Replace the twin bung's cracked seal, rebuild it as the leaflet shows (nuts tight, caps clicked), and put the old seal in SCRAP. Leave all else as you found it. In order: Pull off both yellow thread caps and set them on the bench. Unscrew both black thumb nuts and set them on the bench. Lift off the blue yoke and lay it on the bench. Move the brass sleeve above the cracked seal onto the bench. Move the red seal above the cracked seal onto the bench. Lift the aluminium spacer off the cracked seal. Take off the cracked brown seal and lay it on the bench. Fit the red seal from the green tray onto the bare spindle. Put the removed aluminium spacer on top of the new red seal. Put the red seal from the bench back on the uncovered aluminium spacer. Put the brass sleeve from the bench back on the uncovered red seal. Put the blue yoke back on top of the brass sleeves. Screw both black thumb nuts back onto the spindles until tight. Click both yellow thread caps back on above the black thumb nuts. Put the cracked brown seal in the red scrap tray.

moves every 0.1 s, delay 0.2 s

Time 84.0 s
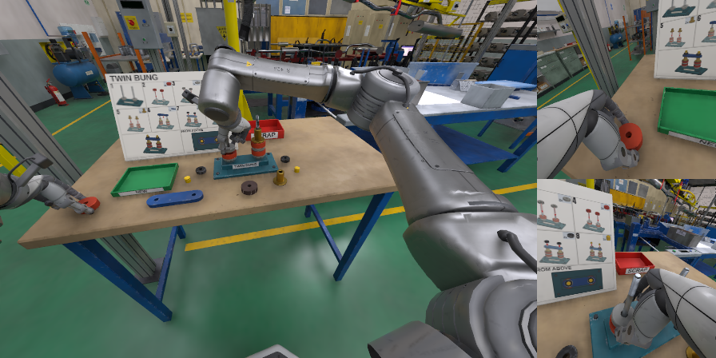C539 R471571383467593518546500589025t514521634i517576635m507548567r489547560e563526350 L380588335523593530579500439030t513483634i516420635m507453580r489457571e353530222

Rt497520496 Lt501483498i502518496m500500496r500500497
R501499500t497520496 Lt501481497i502519496r500500497
Rt497520496 Lt501479496i502520495m500500497r500500497
Rt497520496 Lt501479496m500500497r500500497
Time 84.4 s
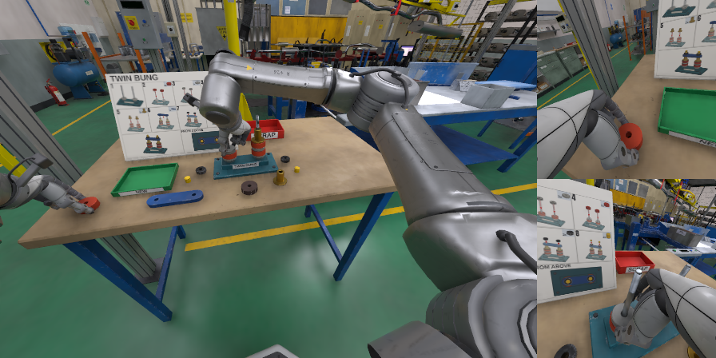C539 R471572383467593518546500589025t514521634i517576635m507548567r489547560e563527350 L380588335523593530579500439027t513481634i517423635m507453577r489457569e353530222

Rt497520495 L501499500t501479496m500500497r500500497
R501500500t497520495 Lt501479496m500500497r500499497
Rt497520496 L501500500t501479496m500500497r500499497
Rt497520496 Lt501479496m500500497r500499497
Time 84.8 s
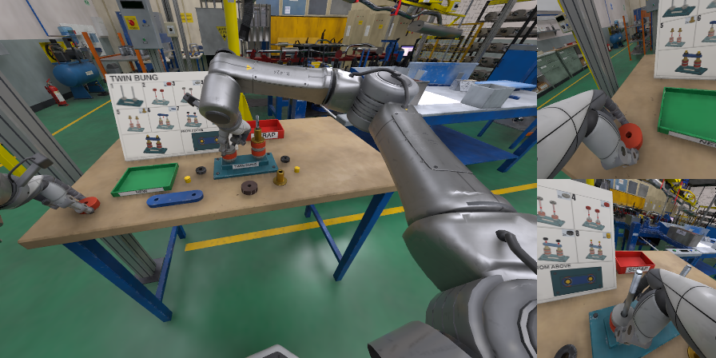C539 R471572383467593518546500589025t514521634i517576635m507548567r489547560e563527350 L380588335523593530579500439027t513481634i516423635m507453573r489456565e353530222

Rt497520496 Lt501480496m500500497r500499497
Rt497520496 Lt501480496m500500497
Rt498512498i501488498 L501495500t501480496m500499498r500499498
R501499500t499502500i500498500 L502482501t501480496m500499498r500498499
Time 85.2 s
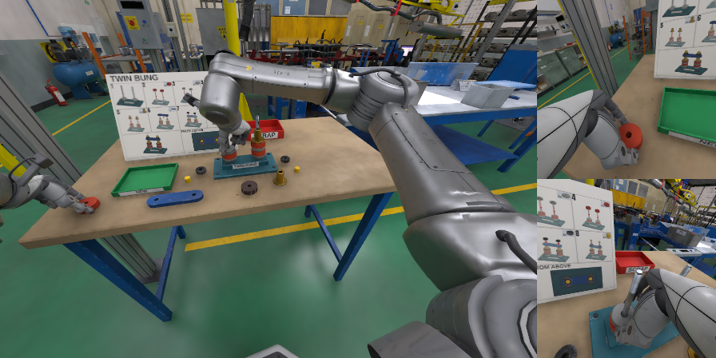C539 R471572383467593518546500589025t514520634i517576635m507548567r489547560e563527350 L380588335524593530579500439027t513481634i516423635m507453570r489455561e353530222

R501498500t500499500i500501500 L509470504t501480496
L522466510500501501500t501480496
Ri500501500 L535469517500502501500t501480496
Rt500499500i500501500 L542474522500503500500t501480496
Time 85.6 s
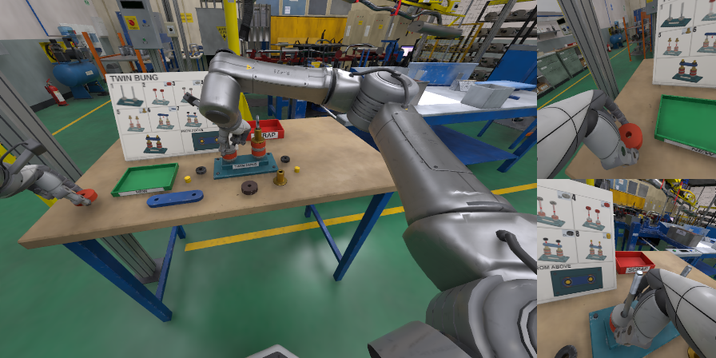C539 R471572383467593517546500589028t513518634i517577635m507548567r489547560e563527350 L383580336523593530579500439027t513481634i516423635m507452568r489453560e353528223

R502497499t499496500i500504500 L545477523500503500500t501480496e509492545
R504490497t499493500i500509500m500499505r500498504 L546478523500503500500t501480496e512490546
R509483494i500509500m500498508r500499505 L546477523500504500500t501480496
R515477488t500498500m500498508r500499506 L546478523500503500500t501480496
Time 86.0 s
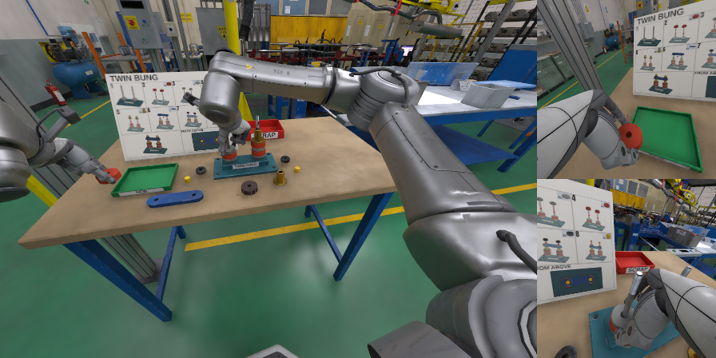C539 R472572383467593517547500589032t513516634i517580635m507548567r489547560e563527350 L401569346524593529576500435027t513481634i516423635m507452567r489453560e356525238

R521475481t500501500m500500507r500499506 L546478523500503500500t500480496
R528479473i499501500m500501505r500499505 L546478523500503500500t500480496e524488543
R534487469r500498504 L546478523501503500500t500480496
R539496470 L546478523501503500500t500480496
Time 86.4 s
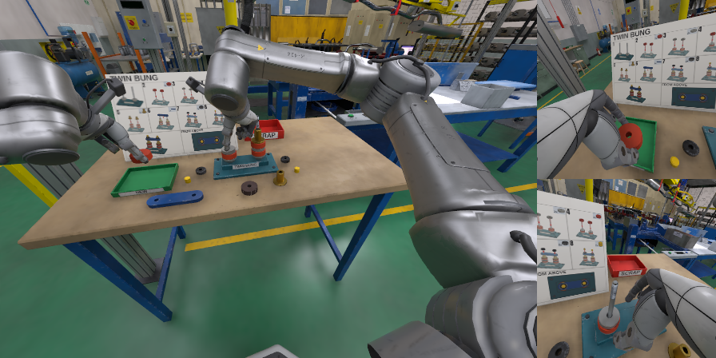C539 R479563377466592518547500589038t512513634i517588635m507546577r489545568e568522348 L420560356526593527573499432027t513481634i516423635m507452567r489453560e363521257

R541506476m500500501 L545479523501503500500t500480496
R542516484r500500501 L545479523500503500500t500480496e533488536
R542523490 L545479523500503500500t500480496e536486533
R542525492 L546478522501503500500t500480496
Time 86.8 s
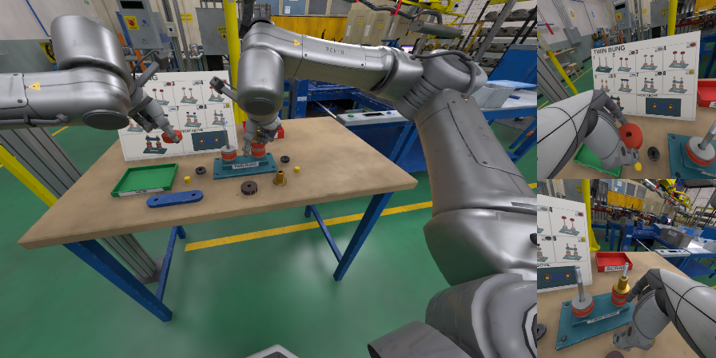C539 R495562366466592518546499589038t512513634i516588635m507547580r489543571e583519344 L440551367527593526570499428027t513481634i516423635m507452567r489453560e375516275

R539524493 L545478522501503500500t500480496
R532521494 L543479522501503500500t500480496
R523515496 L538485519501503500500t500480496
R511507498 L527496513t500480496
